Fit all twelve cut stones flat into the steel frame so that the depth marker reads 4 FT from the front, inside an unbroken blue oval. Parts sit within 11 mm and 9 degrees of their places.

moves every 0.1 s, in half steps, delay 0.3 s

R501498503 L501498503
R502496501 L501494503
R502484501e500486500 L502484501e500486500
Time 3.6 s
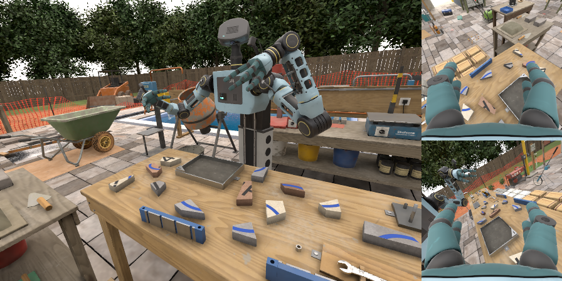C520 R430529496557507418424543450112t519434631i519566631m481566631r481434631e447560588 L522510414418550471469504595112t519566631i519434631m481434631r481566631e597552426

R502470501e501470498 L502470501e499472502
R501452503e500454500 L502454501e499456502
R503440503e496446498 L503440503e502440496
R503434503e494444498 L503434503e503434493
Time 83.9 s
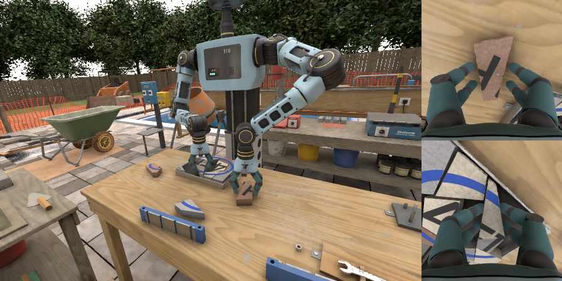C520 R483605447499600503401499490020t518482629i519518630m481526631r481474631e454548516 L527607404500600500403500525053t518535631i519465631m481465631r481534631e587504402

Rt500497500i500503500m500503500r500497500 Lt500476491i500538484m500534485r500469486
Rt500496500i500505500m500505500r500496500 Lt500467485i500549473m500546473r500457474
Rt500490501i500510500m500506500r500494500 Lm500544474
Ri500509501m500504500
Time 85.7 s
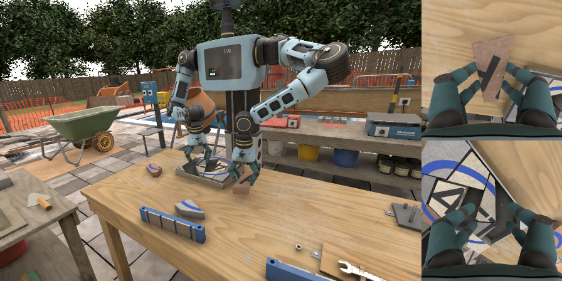C520 R480592448499600499405499469054t518465631i519535631m481535631r481465631e447546517 L525595407500600500409500541040t519527630i519471631m481474631r481523631e590500401

R453488524467416521500t500497500i500503500m500503500r500497500 L470488550500580500500
R453492524469416526500 L470492550500580500500
R453494524472418531500t500497500i500504500m500504500r500497500 L471492549500580500500
R452496521476418537500i500503500m500503500 L471494549502580501500e448494494
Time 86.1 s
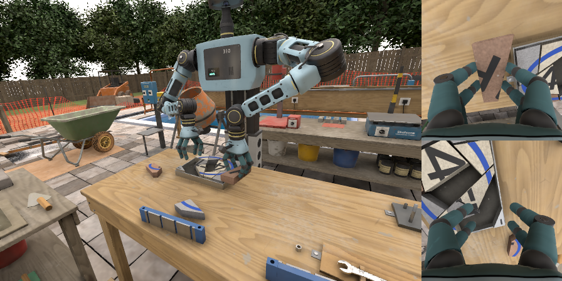C520 R471587451498598482434486427061t518461631i519538631m481538631r481462631e433539526 L520591415500600500438500578040t519527630i519471631m481474631r481523631e584498399

R452498521482418542500t500497500i500503500m500504500r500497500 L471494549502580501500e446492495
R452498521492418544500r500497500 L472496551502580501500e441492497
R452498521500420546500t500497500i500503500m500503500r500496500 L473496549500580500500
R453498519507420546500 L473496549500580500500t500469487m500544473
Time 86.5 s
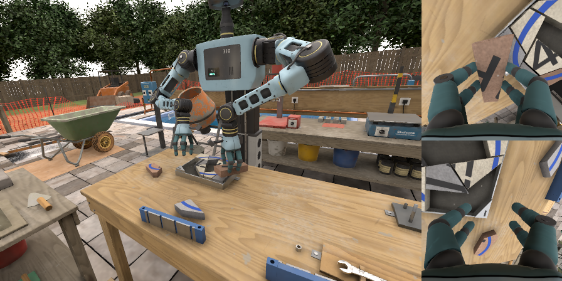C520 R463586454495593463480463409067t518458631i519541631m481541631r481459631e422530537 L515590423500600500482500598040t519527630i519471631m481474631r481523631e577498398

R451500518510422548500t500497500i500503500m500503500r500497500 L471496549500580500500
R451500518515422547500m500502500 L471496549502580501500
R451500518517422548500 L473498549502580501500
R453500519519420547500 L473498549501580503500
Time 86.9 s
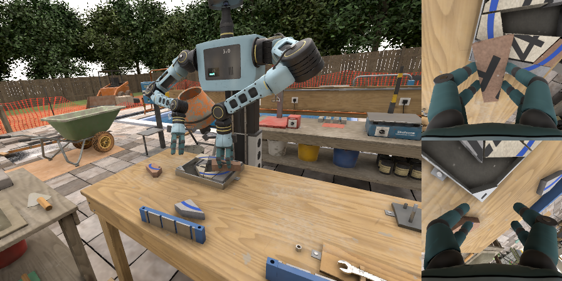C520 R454585457490590457535463414073t518455631i519544631m481544631r481456631e416521542 L510590431501600500529500596040t519527630i519471631m481474631r481523631e566497397

R453500519519420547500 L473500549501580503500
R453500519520420545500 L471500549501580503500
R451502518520420545500 L473502549500580500500
R451504518523420544500 L473502549500580500500
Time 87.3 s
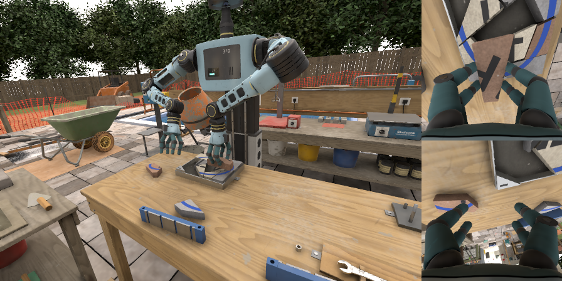C520 R445586460484590459578486439076t518453631i519546631m481546631r481454631e412515543 L504590439501600501571499571040t519527630i519471631m481474631r481523631e556496398

R451506518523420544500 L474504547500580500500
R453508519525422543500e490472502 L475508544502574501500
R454512517526422541500 L477512538501566503500
R456516516525428539500 L485516531501550503500
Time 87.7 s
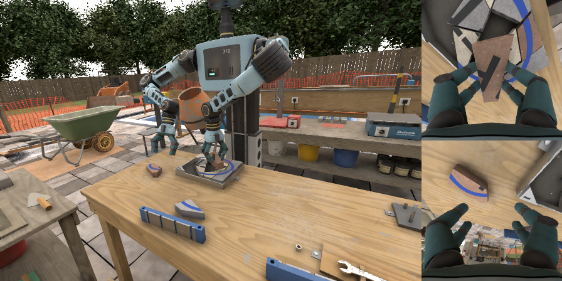C520 R436586463480590460597515483076t518453631i519546631m481546631r481454631e410509545 L499591448500600500595499530040t519527630i519471631m481474631r481523631e545496402

R463520515523436533500 L491518522500536500500
R473526513517450527500 L495512513500520500500
R481530509514466519500 L500506506
R491522505507480509500
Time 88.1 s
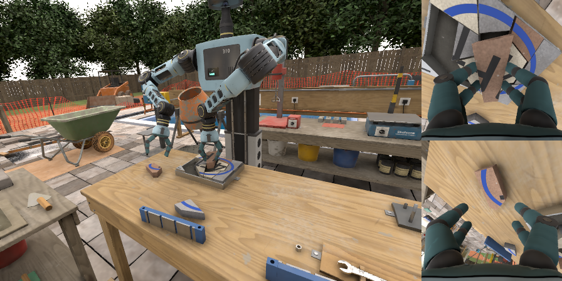C520 R428588466475590463588537531076t518453631i519546631m481546631r481454631e409505546 L495593454500600501599500490040t519527630i519471631m481474631r481523631e537497406

hold
R502502501
hold
L502496501
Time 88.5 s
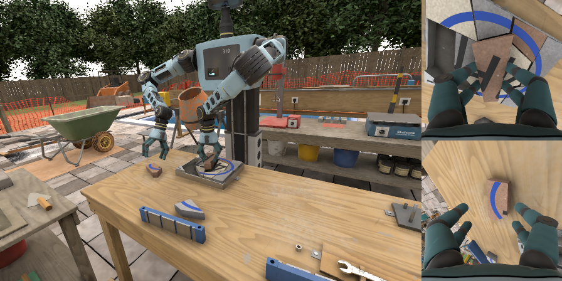C520 R423593468473589464572543554076t518453631i519546631m481546631r481454631e409505546 L494596456501600501598500481040t519527630i519471631m481474631r481523631e535498407

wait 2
R505498498
R507498499 L504498500
hold
R504498500
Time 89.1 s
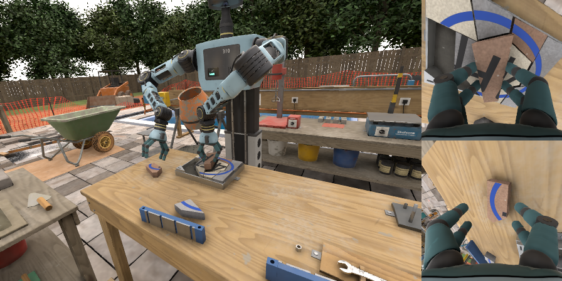C520 R423594468473589464571543555076t518453631i519546631m481546631r481454631e409505546 L494595456500600501598500481040t519527630i519471631m481474631r481523631e535498407

hold
L503496499
hold
L504498500
L506504502
L506508502
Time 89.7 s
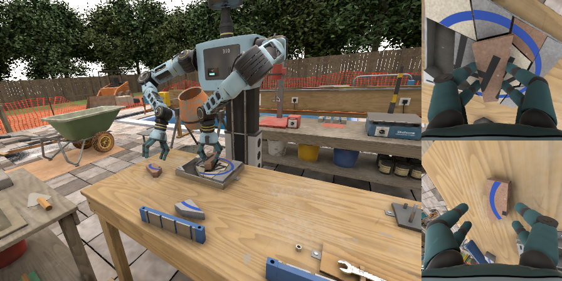C520 R424594467473589464571543555076t518453631i519546631m481546631r481454631e409505546 L494596456500600501598500481040t519527630i519471631m481474631r481523631e535498407

L504510502
L504510502
L504510502t499470488i501548473m501544472r501459476
L504512502
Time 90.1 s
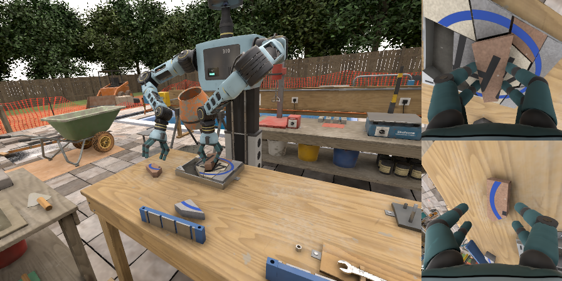C520 R424594467473589464571543555076t518453631i519546631m481546631r481454631e409505546 L494596456500600501598500481040t519527630i519471631m481474631r481523631e535498407

L502512501
L502512501
L502510501t500471489i501546475m501543474r501461478
L504510502t500485496i500525492m500523491r500479492
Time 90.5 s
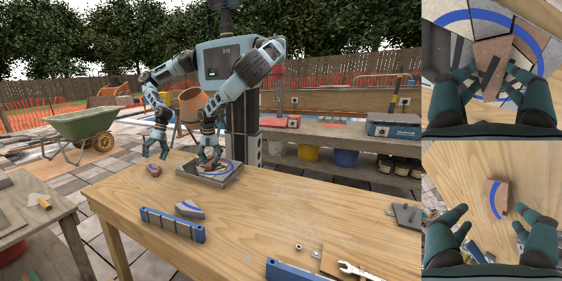C520 R423594467473589464571543555076t518453631i519546631m481546631r481454631e409505546 L494599456500600501598500481040t518527630i519471631m481474631r481523631e535500408

Lt500501500i500499500m500499500r500501500
Lt500502500i500498500m500498500r500502500
Lt500504500i500496500m500496500r500504500
Li500497500m500496500r500503500
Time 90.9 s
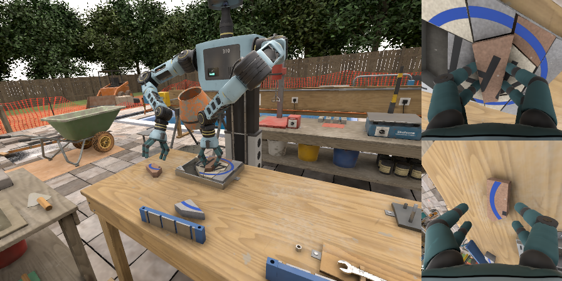C520 R423594467473589464571543555076t518453631i519546631m481546631r481454631e409505546 L494601456501600501598500481041t518528630i519471631m481474631r481523631e534501409

Li500498500m500495500r500507500
hold
L503500499
Lt500501501
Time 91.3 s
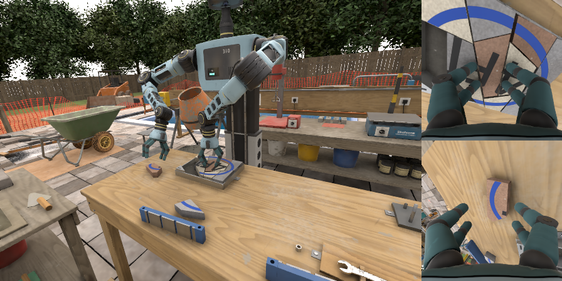C520 R424593467473589464571544555076t518453631i519546631m481546631r481454631e409505546 L494601456500600501598500481048t518531630i519467631m481470631r481527631e534501409

hold
hold
R497504497515500491500t500502500i500498500m500499500r500502500 L502474501499498502500t500501500i500499500m500499500r500502500
R493512491530500480500t500507500i500490500m500491500r500510500 L502450496499494502500t500503500i500497500m500497500r500503500
R489520485544500468500t500505500i500496500m500496500r500505500 L498434484498472504500
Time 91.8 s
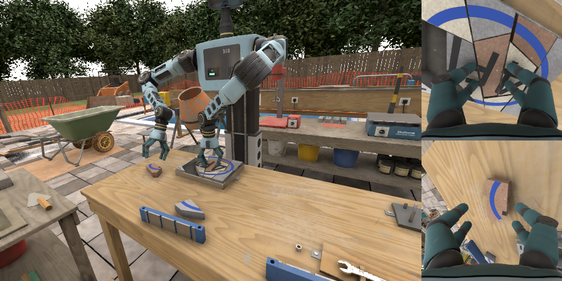C520 R424594467473589464571543555076t518453631i519546631m481546631r481454631e409505546 L494602456500600501598500481050t518533631i519467631m481467631r481532631e534501409

R490526483548500464500t500509500i500489500m500489500r500512500 L495436470500448504500t500503500i500497500m500496500r500504500
R492532484543500464500t500516499i500478497m500478497r500522497 L492448458500426511500
R497538488534500471500t500500501i500501500m500500499r500499500 L492460451502416516500t500503500i500497500m500497500r500504500
R499540493520500483500i500507500m500506500 L493474449501410524500
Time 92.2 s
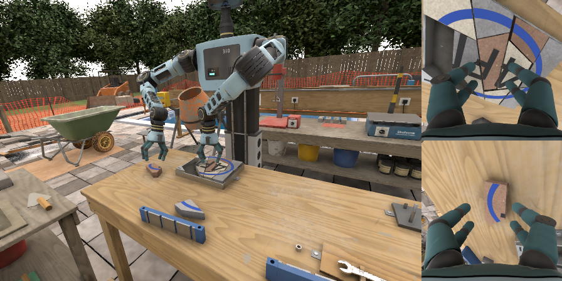C520 R422596467481596477575529560066t518458631i519540631m481541631r481460631e408505541 L494595455499600500599501486054t518535631i519465631m481465631r481535631e536497407

R501538498 L492482451501410529500t500503500i500497500m500497500r500503500
R504530502 L493488454504412532500
R503520503t500506499i500493500m500493500r500507500 L492492451505414535500t500502500i500497500m500497500r500503500
R502510501t500511499i500488500m500488500r500512500 L492494451509414536500
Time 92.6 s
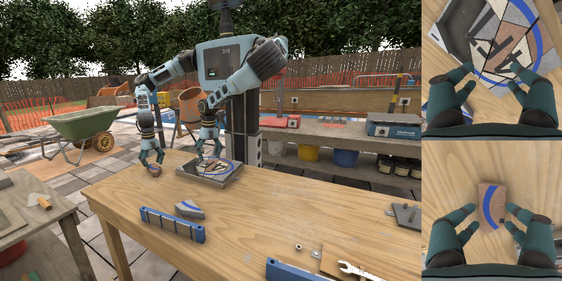C520 R421602465499600499577501564055t518463631i519534631m481534631r481466631e408508530 L492587447491600499594509532060t518538631i519462631m481462631r481538631e545495402

R502504501t500512500i500488500m500488500r500512500 L492496451510414537500t500503500i500497500m500497500r500503500
Rt500501499i500497499m500496499r500504499 L490498450512414538500
Rt500510498i500481495m500479495r500521495 L490500450515414537500t500503500i500497500m500497500r500503500
Rt500523492i500463485m500462485r500539485 L491500449519414532500
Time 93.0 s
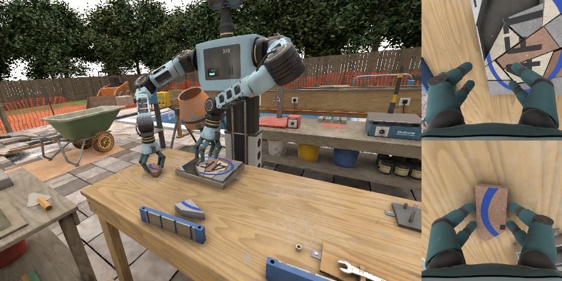C520 R421607465500600500577500564052t518466631i519534631m481534631r481466631e409510528 L490586439474596492563523575065t518541631i519460631m481460631r481541631e557499399

Rt500530489i500455478m500453477r500548477 L489500448524414530500t500503500i500497500m500497500r500503500
L489500448529414525500
L488500447530414521500t500503500i500497500m500497500r500503500
L490500446533414520500i500497500e518520510
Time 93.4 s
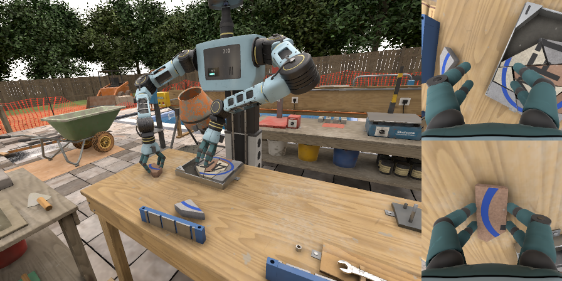C520 R421607465500600500577500564045t518470630i519530631m481532631r481467631e409511528 L488585430461590483512523597070t518544631i519457631m481457631r481543631e569507400

L489500448533416520500i500497500m500497500r500502500
L489500448532416522500
L488498447532416522500
L488500447532414522500
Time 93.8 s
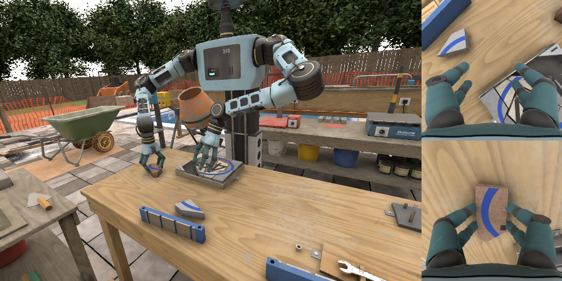C520 R421607465500600500577500564044t518470630i519530631m481532631r481468631e409511528 L486585420459588478460504592076t518547631i519454631m481454631r481546631e574512402

L488500447534416523500
L489502448533416525500
L489502448533416525500
L489504448530416526500
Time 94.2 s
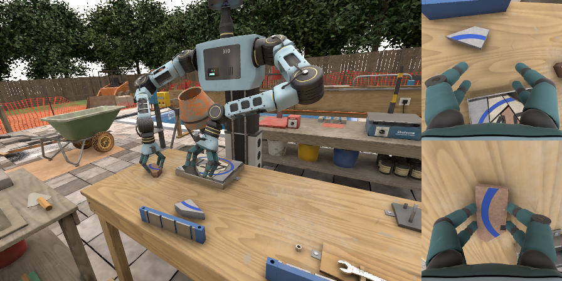C520 R421607465500600500577500564044t518470630i519530631m481532631r481468631e409511528 L483585411459588475422481559078t518547631i519453631m481453631r481547631e576515404

L488504447532416527500e492522514
L488508447532416527500e490522513
L488512447531418528500
L490518452529424525500
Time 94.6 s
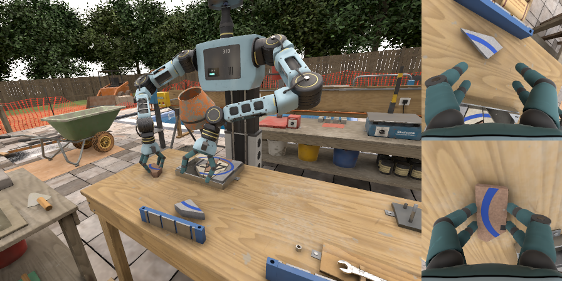C520 R421607465500600500577500564044t518470630i519530631m481532631r481468631e409511528 L481586401460587472408461509078t518547631i519453631m481452631r481547631e577520407

L491520459525432523500
L494526467518448519500
L496530479513464514500
L498522488508480508500
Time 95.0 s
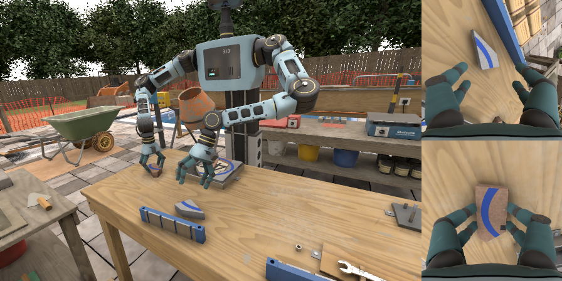C520 R421607465500600500577500564044t518470630i519530631m481532631r481468631e409511528 L479588392461587469424451458078t518547631i519453631m481452631r481547631e575524409

L502512496
hold
hold
hold
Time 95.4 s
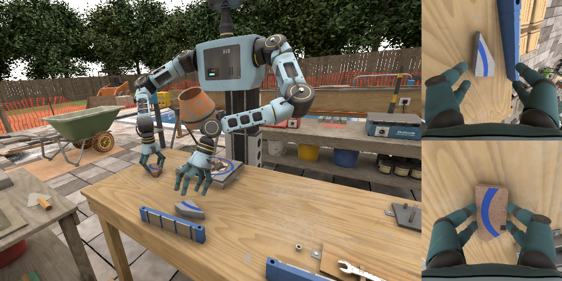C520 R421607465500600500577500564044t518470630i519530631m481532631r481468631e409511528 L477593387461586468442450436078t518547631i519453631m481452631r481547631e573528412

R502478501
R504456502500502500500
R515432500500510500500e488470512
R532418502500522500500e488468512
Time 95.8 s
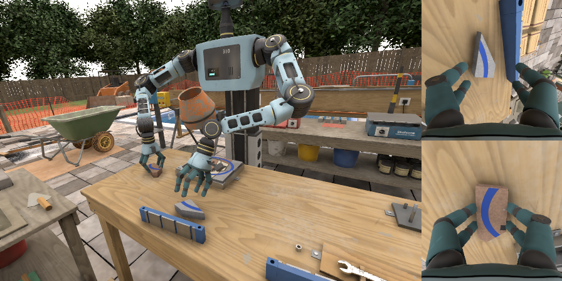C520 R421607465500600500577500564044t518470630i519530631m481532631r481468631e409511528 L477593387461586468443450435078t518547631i519453631m481452631r481547631e573528412

R561426504500540500500
R584442507500558500500
R603464508500568500500
R607478508500574500500
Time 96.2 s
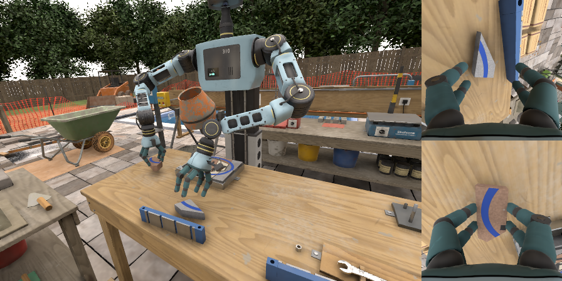C520 R424596465500600500582500557044t518470630i519530631m481532631r481468631e408507531 L477593387461586468443450435078t518547631i519453631m481452631r481547631e573528412

R607488508500574500500
R607494508500576500500
R607500508501574498500
R606504510501574498500
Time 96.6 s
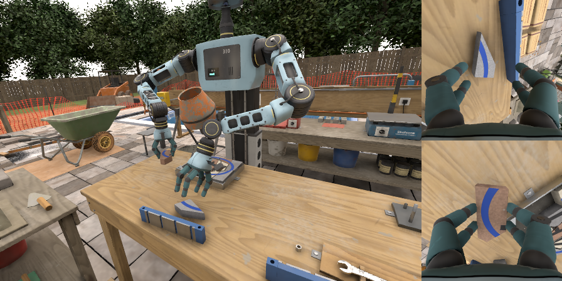C520 R441590466499600500598501521044t518470630i519530631m481532631r481468631e408508530 L477593387461586468443450435078t518547631i519453631m481452631r481547631e573528412

R600510510498568499500
R588514509498560499500
R567520506498546499500
R543520505499530497500
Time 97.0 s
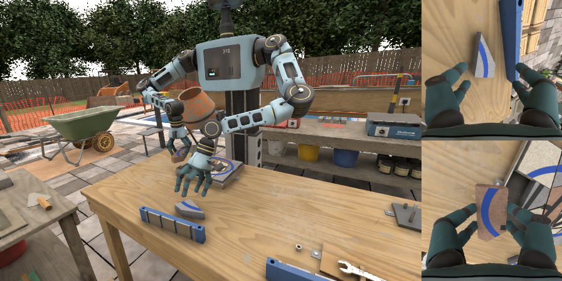C520 R459591468499600500597501477044t518470630i519530631m481532631r481468631e411515525 L477593387461586468443450435078t518547631i519453631m481452631r481547631e573528412

R523516503501516498500
hold
R504500502
hold
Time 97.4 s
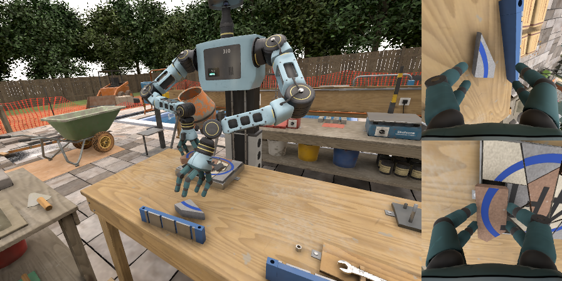C520 R470594468499600499588500453044t518470630i519530631m481532631r481468631e417523522 L478593387461586468443450435078t518547631i519453631m481452631r481547631e573528412

hold
hold
hold
R500498504
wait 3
R500502500499502502500 L497504497511500485500r500499500
